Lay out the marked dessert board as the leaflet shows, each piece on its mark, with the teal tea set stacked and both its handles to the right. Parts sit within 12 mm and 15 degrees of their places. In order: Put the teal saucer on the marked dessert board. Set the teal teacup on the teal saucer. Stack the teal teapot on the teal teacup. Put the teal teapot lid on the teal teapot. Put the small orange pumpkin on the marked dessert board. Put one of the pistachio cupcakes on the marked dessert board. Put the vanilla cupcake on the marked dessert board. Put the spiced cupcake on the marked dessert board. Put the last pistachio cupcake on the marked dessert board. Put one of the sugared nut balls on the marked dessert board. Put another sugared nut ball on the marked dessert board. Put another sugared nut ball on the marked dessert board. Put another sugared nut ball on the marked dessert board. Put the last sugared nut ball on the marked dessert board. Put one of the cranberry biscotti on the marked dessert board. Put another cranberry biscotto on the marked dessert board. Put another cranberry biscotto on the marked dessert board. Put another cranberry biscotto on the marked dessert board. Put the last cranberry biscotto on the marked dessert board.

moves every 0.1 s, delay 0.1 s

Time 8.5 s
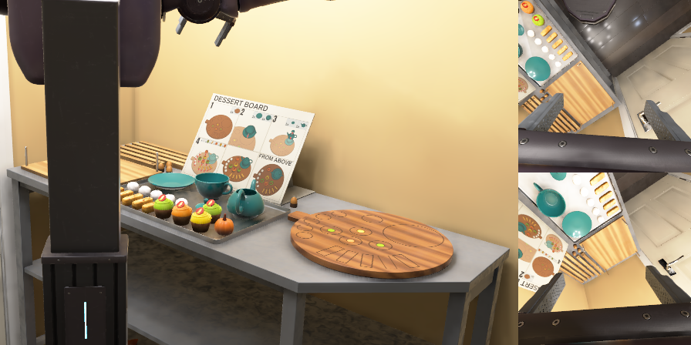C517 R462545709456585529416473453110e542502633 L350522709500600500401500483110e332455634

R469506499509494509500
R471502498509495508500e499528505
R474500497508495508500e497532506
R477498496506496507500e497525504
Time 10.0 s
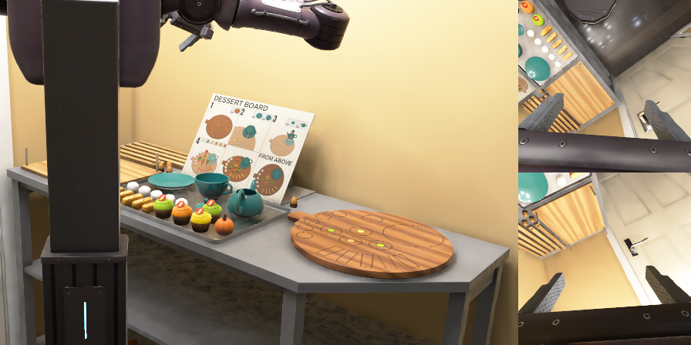C517 R440549709432563538433467434110e542527637 L350523709500600500401500483110e332455634

hold
hold
hold
hold
R501501500
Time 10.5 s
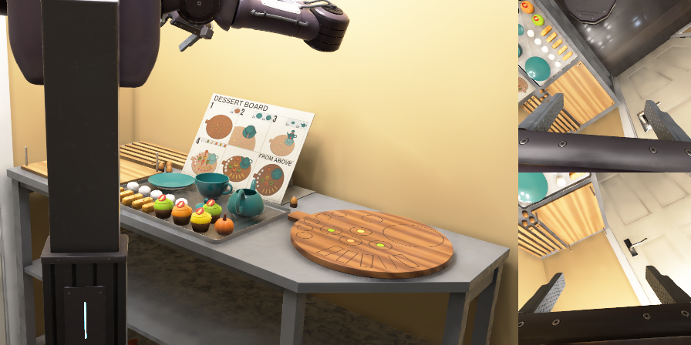C517 R440549708432563538433467434110e541528637 L350523709500600500401500483110e332455634

R501503503500502500500
R502506506500503500500e499507502
R503510509500503500500e496513505
R503515512500504500500e495513506
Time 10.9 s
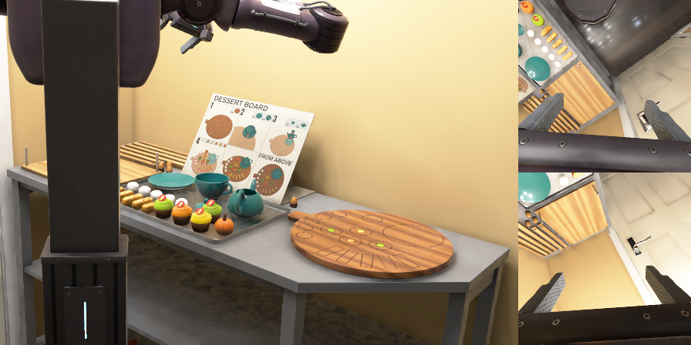C517 R440551711433563539431467436110e541529637 L350523709500600500401500483110e332455634

R503520514499505499500e495514507
R502524515499506498500e493517510
R501529515498506497500
R498535514498505496500
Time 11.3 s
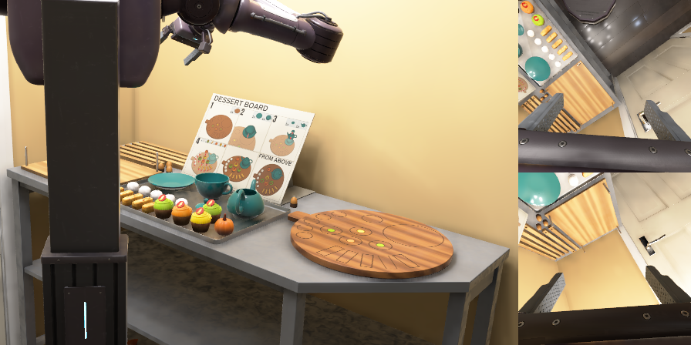C517 R442561718438565543426467442110e539535640 L350523709500600500401500483110e332455634

R495540513498504494500e486521516
R493544510497503492500e484520519
R490547507497501490500e481520521
R488549503498499487500e479519522
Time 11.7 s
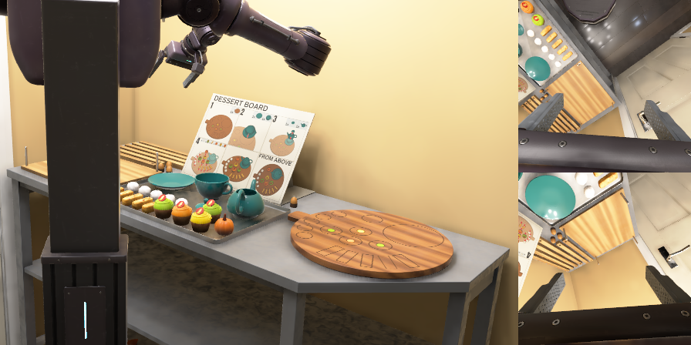C517 R439580724447573544420473447110e533544646 L350523709500600500401500483110e332455634

R486550500499498485500e477516524
R485549497499496483500e476514525
R486547495500494481500e474512526
R488544494501493480500e474508526
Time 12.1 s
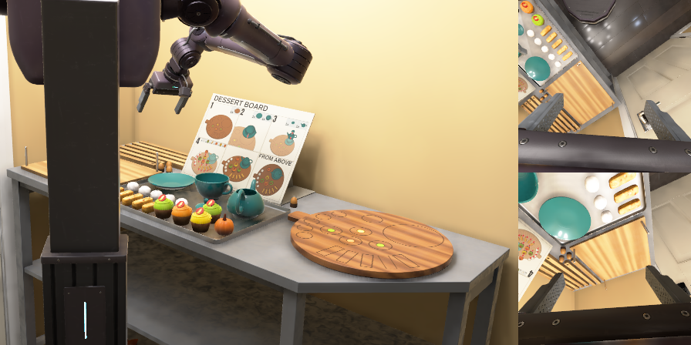C517 R433603725464584540418492443110e523551656 L350522709500600500401500483110e332455634

R491541494502491479500e474506525
R495536494504490478500e473503524
R498530496505489477500e474501523
R501523499506489478500e474499521
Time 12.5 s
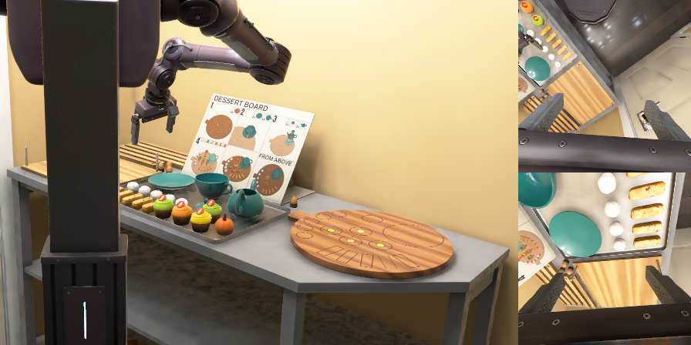C517 R430621723487590541429521432110e512554666 L349523709500600500401500483110e332455634

R503518502507489479500e475497519
R505513504508490479500e477495518
R506508506508491481500e478495516
R506504507507491483500e481495513
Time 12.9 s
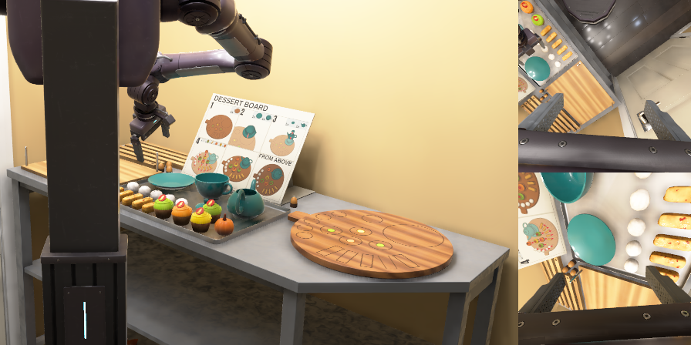C517 R431629725508585552453549427110e502552674 L349522709500600500401500483110e332454634

R505501507507492485500e484495511
R504499506506494488500e486495509
R504499505505496491500e490496507
R503499503503497494500
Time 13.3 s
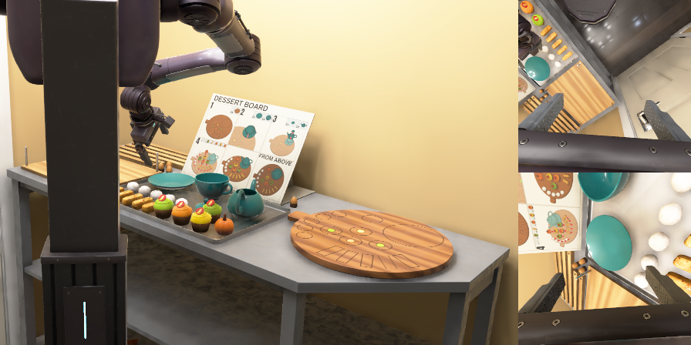C517 R434629728519576562473564428110e495550679 L349523709500600500401500483110e332454634

R501498501
hold
hold
R500511499500500500460
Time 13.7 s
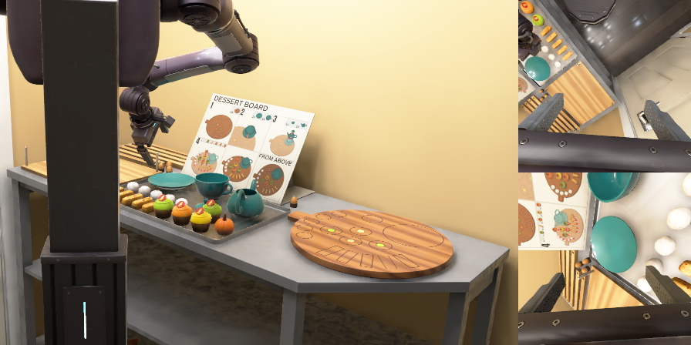C517 R434629729521575563477567429110e493550680 L349523709500600500401500483110e332454634

R500523499501500500460
R501534499501500500460
R501541499
R500538499500500500460e481504504
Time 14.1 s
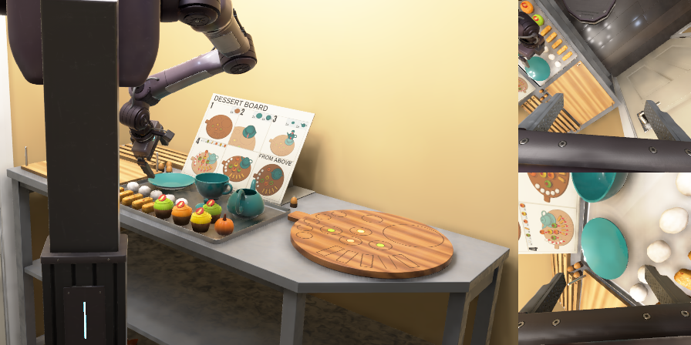C517 R434641729521574564477567430100e491550680 L349523709500600500401500483110e332454634

R500529499500500501460
R500515499500500501460
R500504498500500500460
R500499498500499500467
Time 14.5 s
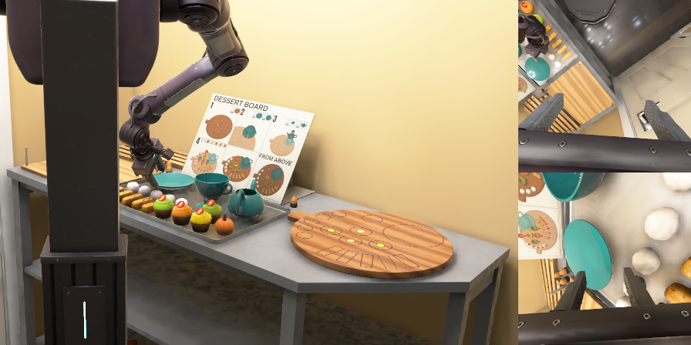C517 R434652730521574564476567430043e485552681 L349523709500600500401500483110e332454634

hold
hold
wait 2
R500499500
R500499501
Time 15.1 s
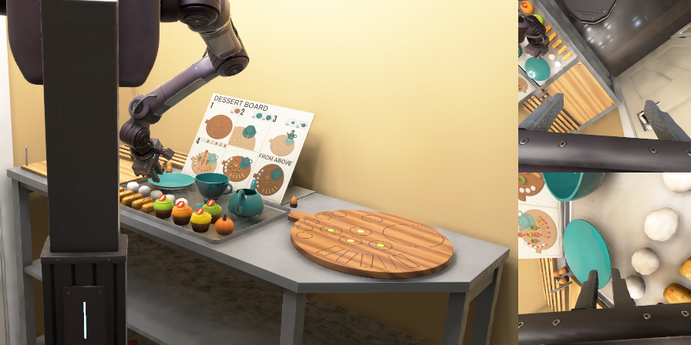C517 R434652729521574564477567430017e485552681 L349523709500600500401500483110e332455634

hold
hold
hold
R502508502
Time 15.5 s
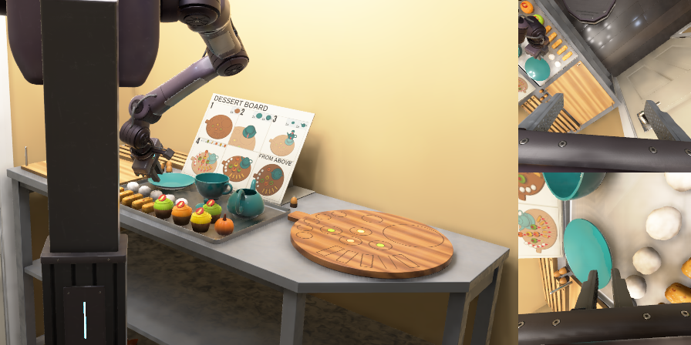C517 R434652730521574564477567430017e485552681 L349523709500600500401500483110e332454634

R503517506
R504519507
R504516507
R503512507
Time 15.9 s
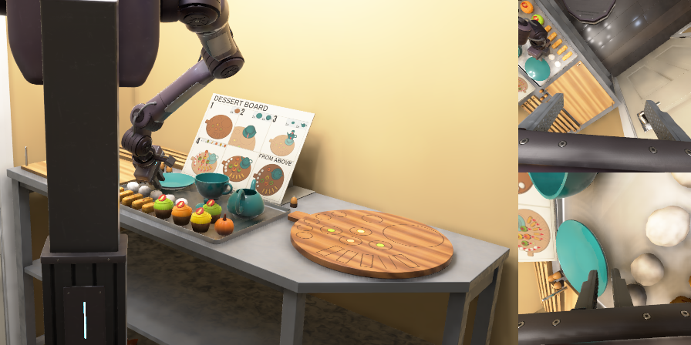C517 R435659733521574564477567430017e482553681 L349523709500600500401500483110e332454634

R503508505
R502504504
R502503503
hold
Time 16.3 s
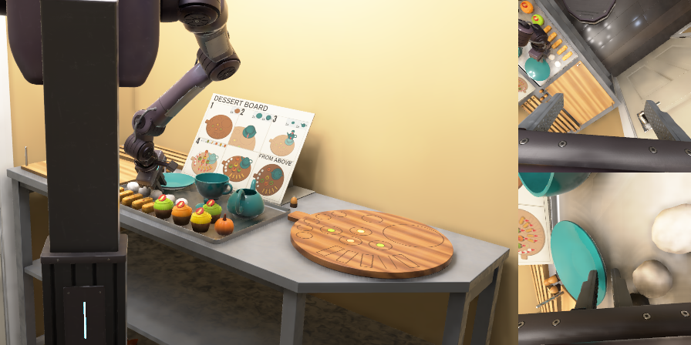C517 R436662736521574564477567430017e479555680 L349523709500600500401500483110e332454634

R501500499
R500499499500500500483
hold
R501500499
R501500499
hold
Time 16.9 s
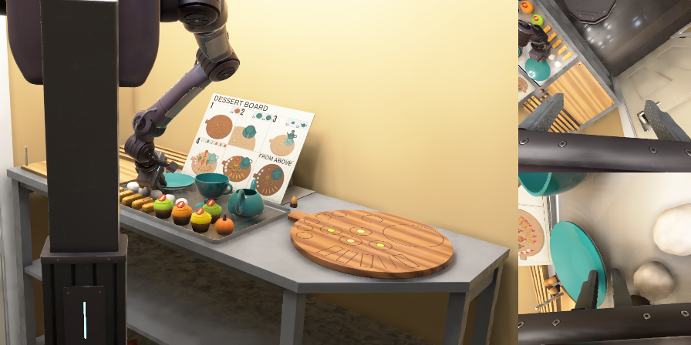C517 R436663736521574564477567430017e479555680 L349523709500600500401500483110e332454634

hold
R500501498499500500500
hold
hold
hold
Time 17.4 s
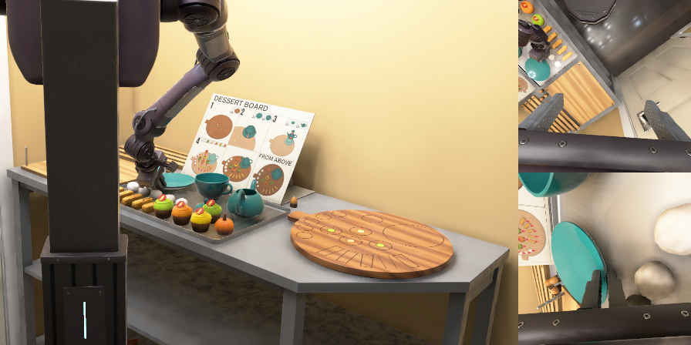C517 R436663736521573564477568430008e479555680 L349523709500600500401500483110e332455634

R501491500500500500500
R501480502502500499500
R502469503508500497500e505488506
R502461502513500495500
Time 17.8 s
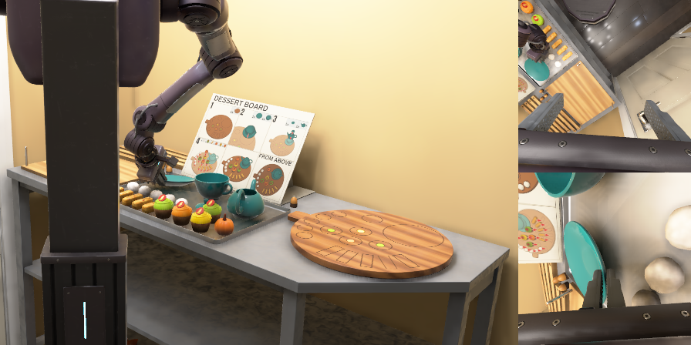C517 R437657737522571567477571433004e481553681 L349523709500600500401500483110e332455634

R503455502516500494500
R506453500517500494500
R518459493512503496500
R532469485506507498500
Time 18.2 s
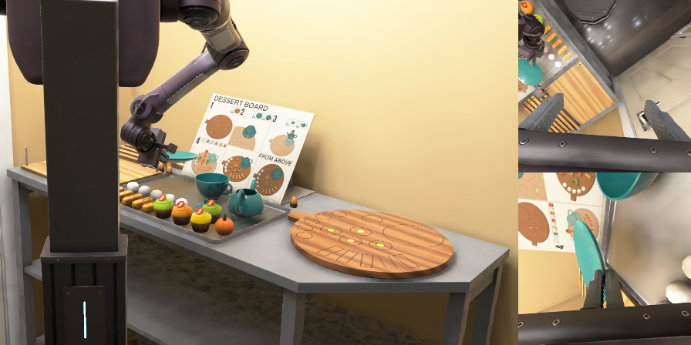C517 R439638737527552581483586451003e485548683 L349523709500600500401500483110e332454634

R544482479503510499500
R550493476502511499500
R551499475501511499500
R550500474500511499500
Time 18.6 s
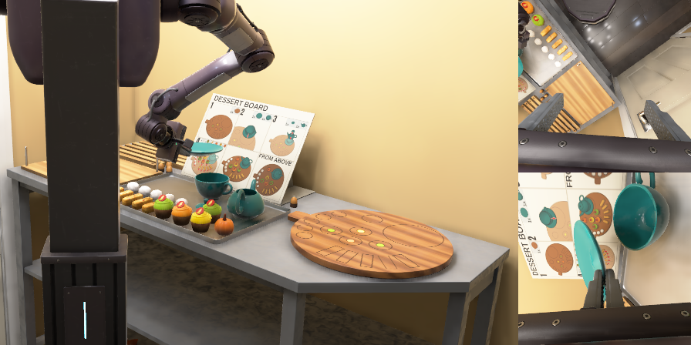C517 R459632729540549578477587457003e501548677 L350522709500600500401500483110e332454634

R550501474500512500500
R550502474501512500500
R550502474501511499500
R550501474501511499500
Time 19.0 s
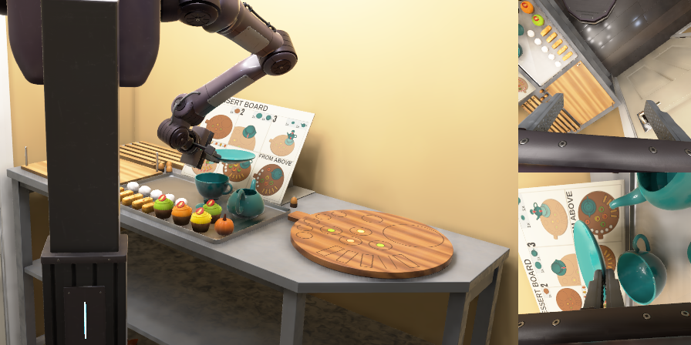C517 R482633718553549569470587461003e515547668 L349523709500600500401500483110e332454634

R550501474500511499500
R549502473500511500500
R549501473501512500500
R549501473501512499500
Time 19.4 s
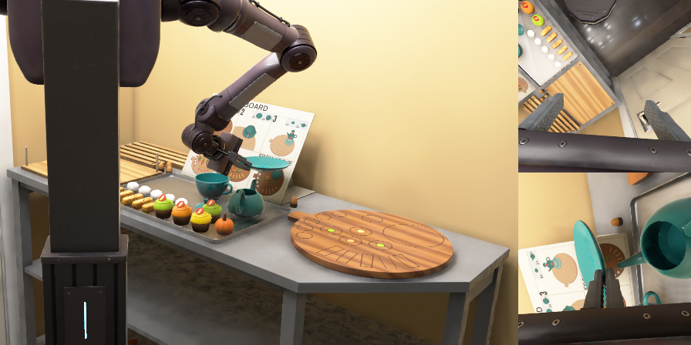C517 R505634707564549559464587467003e526543659 L350523709500600500401500483110e332454634

R549501473500511499500
R549501473500511499500
R549501473501511499500
R549502473501511499500
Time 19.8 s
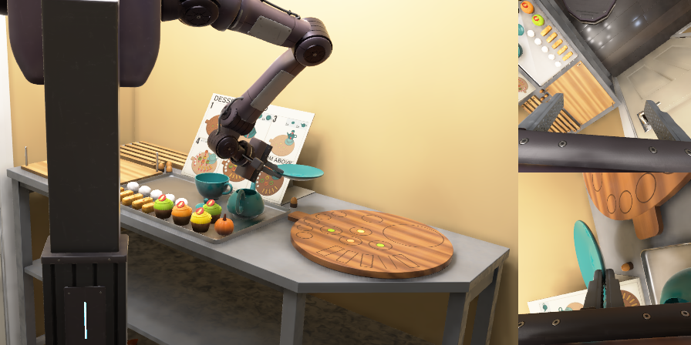C517 R527635696574549547459587474003e534538649 L350523709500600500401500483110e332455634

R548501473500511499500
R548500473500512500500e508493483
R549501473500512500500e507493487
R549501473500511499500
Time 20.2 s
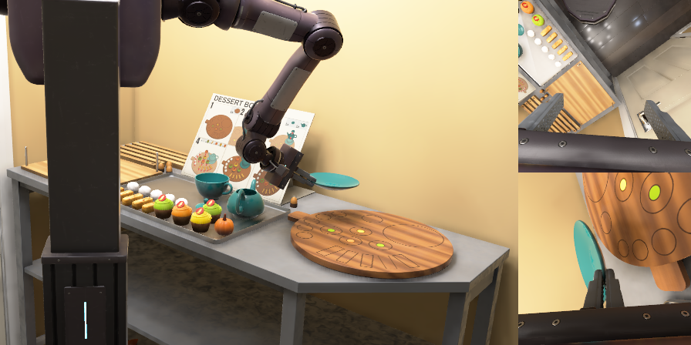C517 R550636685581549533454587482003e539533641 L350523709500600500401500483110e332455634

R548501472500511499500
R548501473500511499500
R548501473500511499500
R547502473501511499500
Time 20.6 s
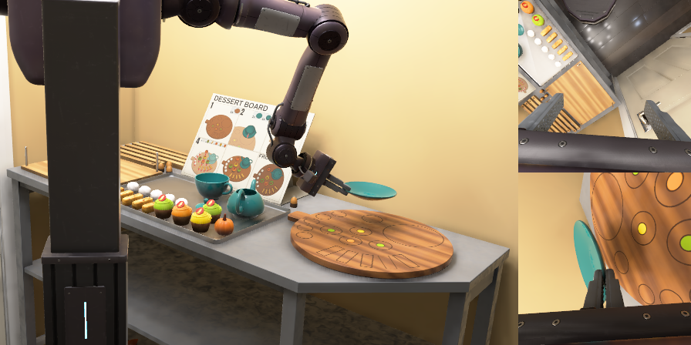C517 R572638674585549518453587490003e541529636 L350523709500600500401500483110e332455634

R545507473500511500500
R542513475500511500500
R532522481500507499500
R522528487500503499500
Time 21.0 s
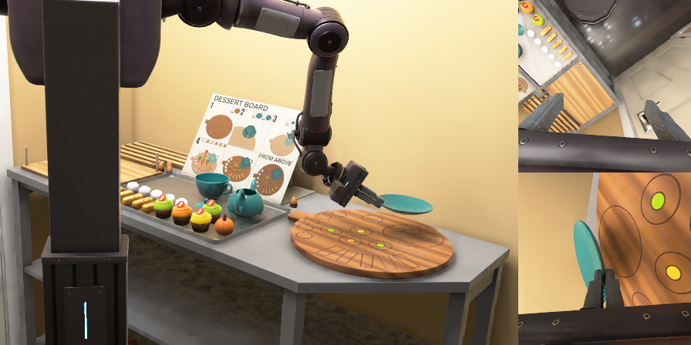C517 R593643663587548504452587498003e541530636 L350522709500600500401500483110e332455634

R510527492
R502522497
R498515499
R498509499e493512507
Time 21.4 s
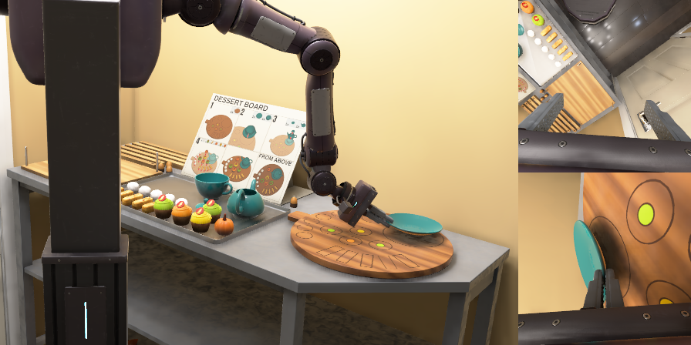C517 R598655661587548503452587499003e538541637 L350523709500600500401500483110e332455634

R498504499
hold
hold
hold
hold
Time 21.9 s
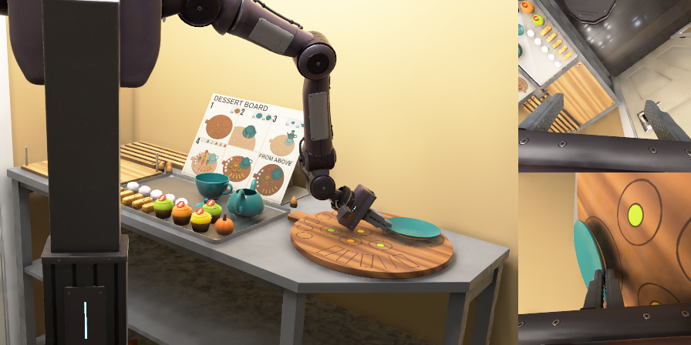C517 R597657661587549503451587499003e536544639 L350523709500600500401500483110e332455634

hold
hold
hold
R499498499500501500511
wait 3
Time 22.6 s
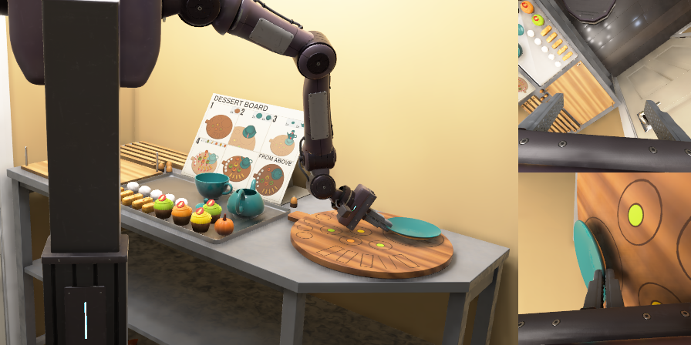C517 R597657661587549502451587499003e536544639 L350523709500600500401500483110e332455634

hold
hold
hold
hold
R490490499
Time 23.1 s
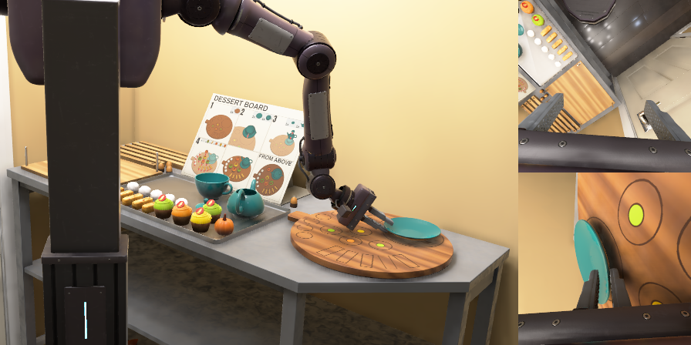C517 R597656661587549502451587499014e536544639 L350523709500600500401500483110e332455634

R479480500500499500500
R472475506500496502500
R467475514500494505500
R460482521500491507500
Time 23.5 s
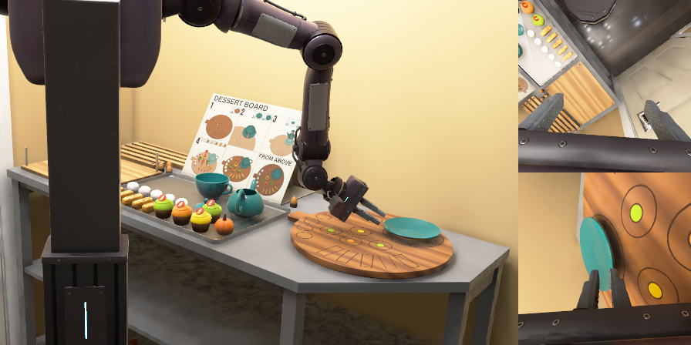C517 R590650662587550504450587497014e539536637 L350523709500600500401500483110e332455634

R454491524499488509510
R451496525498486510500
R451497526498486510500
R450497526498486510500
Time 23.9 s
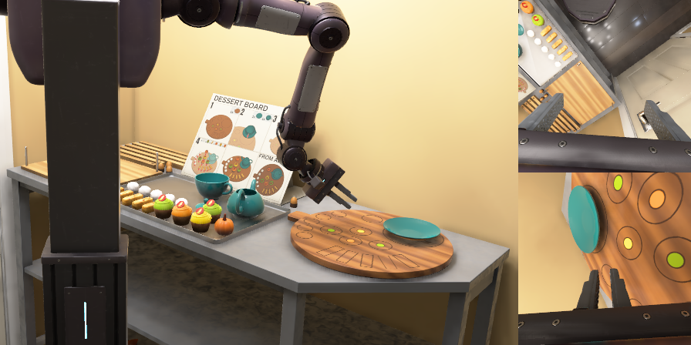C517 R570644672577561517441579486014e542527635 L350523709500600500401500483110e332455634

R450497525497486510500
R450498524496486510500
R450497524496487510500
R450497524496487509500
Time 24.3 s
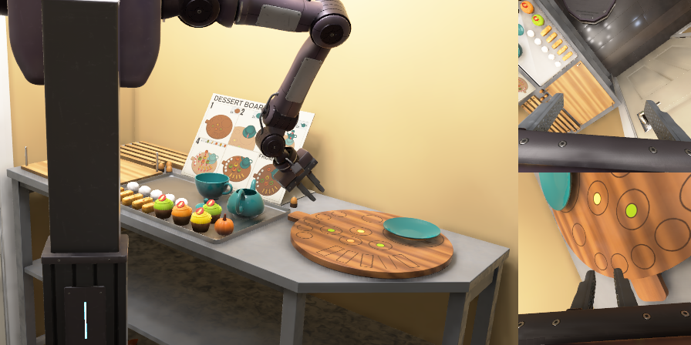C517 R550644682564572528434570471024e542525635 L350523709500600500401500483110e332455634

R450497524495486509500
R450497523494486509500
R450496523494487509500
R450496523494487508500
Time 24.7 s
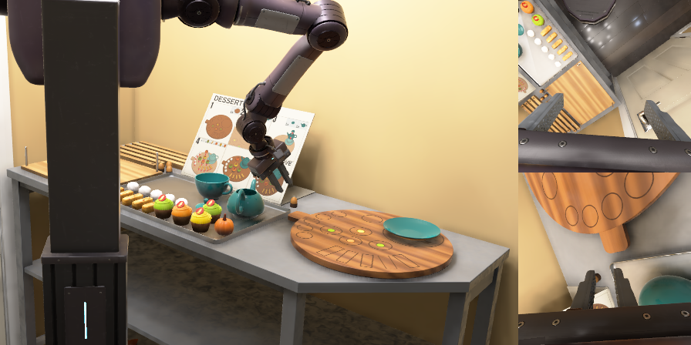C517 R525642694545583533434556449024e541527638 L350523709500600500401500483110e332455634

R451497523494487507500e491514520
R450497523493487507500
R450496522492487507500
R450496521492487507500
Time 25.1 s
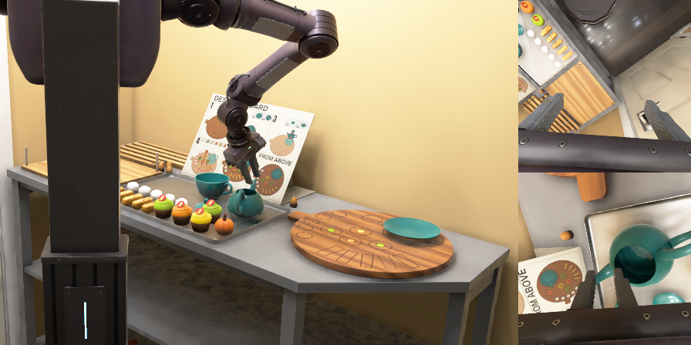C517 R506642703530590532439544434024e537534646 L350522709500600500401500483110e332455634

R450496521492487506500
R452498521491487505500
R454501520492488505500
R464506515495491504500
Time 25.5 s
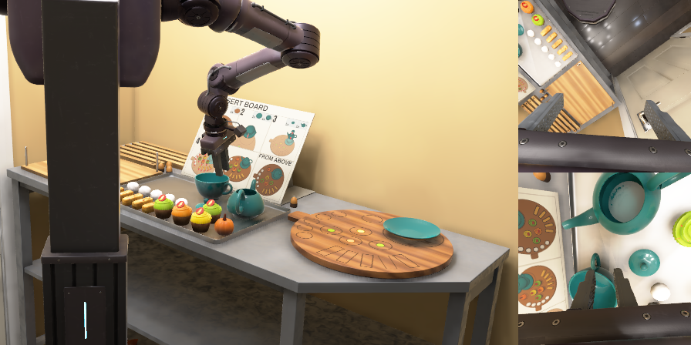C517 R481640713513596523453527416024e528542657 L350523709500600500401500483110e332455634

R477511509497495502500
R489508503
hold
hold
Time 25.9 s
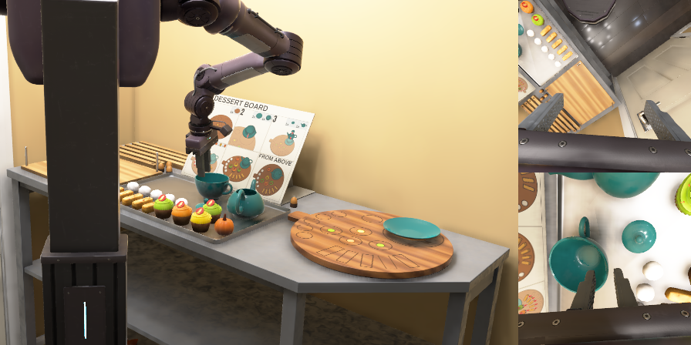C517 R469644718508598518460520410024e520547664 L349523709500600500401500483110e332454634

hold
hold
hold
R500500500
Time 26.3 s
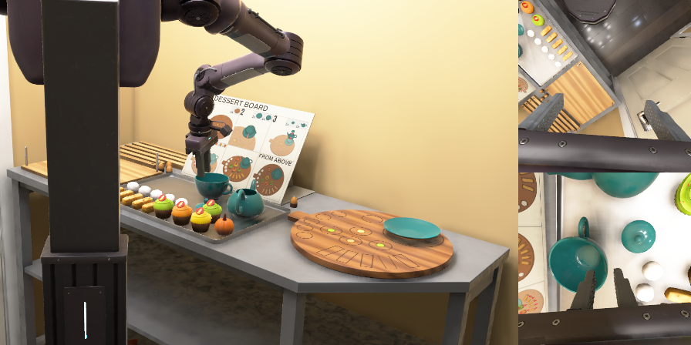C517 R469644718508598518460520411024e520547664 L350522709500600500401500483110e332454634

hold
hold
hold
R500510500500499500500e495501505
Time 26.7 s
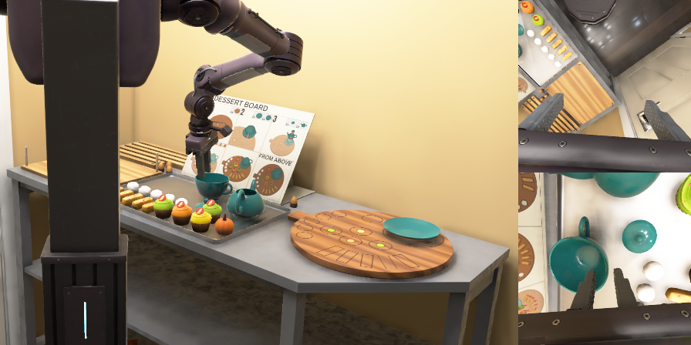C517 R470644718508598518460520411024e520547664 L350523709500600500401500483110e332455634

R501521501
R501523503
R501520502
R500515501
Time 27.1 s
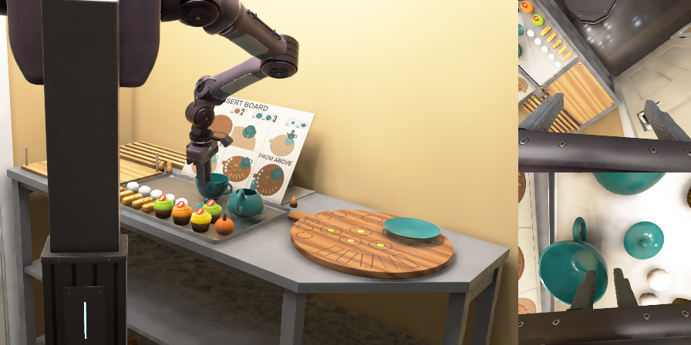C517 R470653719508598518461520410024e518549665 L349523709500600500401500483110e332455634

R500510500
R500504500
hold
hold
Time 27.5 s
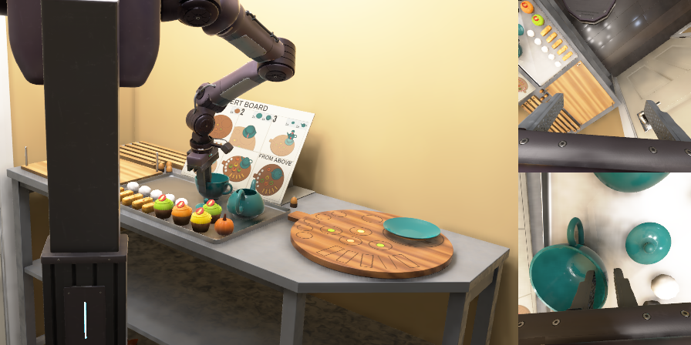C517 R470657720508598518461520410024e516551665 L350523709500600500401500483110e332455634

R499499499500500500476
hold
hold
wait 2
R500499499
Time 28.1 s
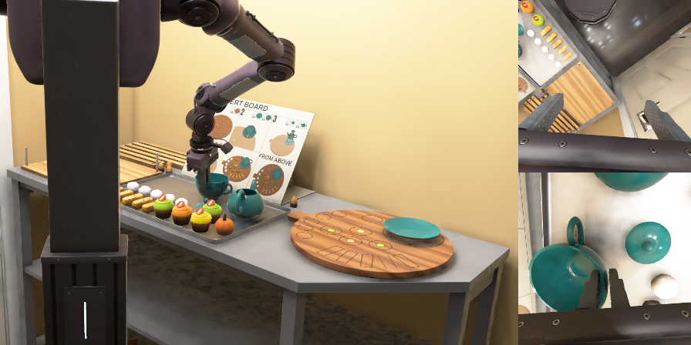C517 R470657720508598518461520410004e516551665 L350523709500600500401500483110e332455634

hold
hold
R500490499
R500480499
R500469500
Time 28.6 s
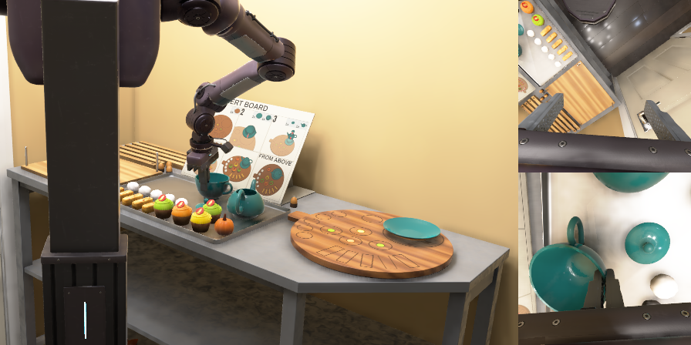C517 R470656720508598518461519410003e516551665 L349523709500600500401500483110e332455634

R501461498
R506454495
R514454491
R526462485
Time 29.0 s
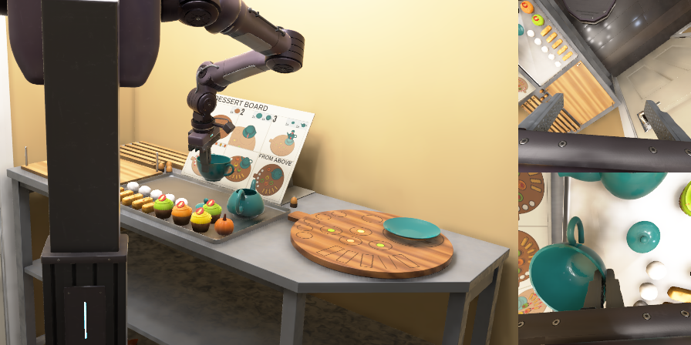C517 R472639719508598518461520410003e522544663 L350523709500600500401500483110e332455634

R536473480
R543487476
R546497475
R546501474
